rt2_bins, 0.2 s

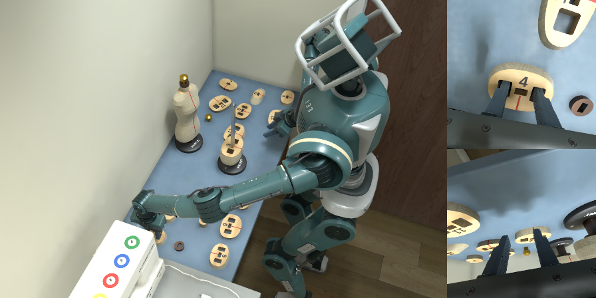R 292 -208 67, 64 -1 -77, 1 100 0, 38. L 544 357 18, 0 0 -100, -100 -7 1, 38. Base. Camera 10 1082 1567, 22 -59 -78, -94 -35 0

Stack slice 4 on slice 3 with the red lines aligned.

0 128 128 128 128 128 128 168 128 128 128 130 127 130 255 128 128 128
